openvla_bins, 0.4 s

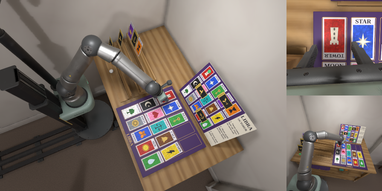R 135 -4 1068, 40 18 90, 48 80 -37, 74. Camera 1860, 0 -38 -92

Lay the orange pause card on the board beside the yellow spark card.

115 114 98 106 116 76 167
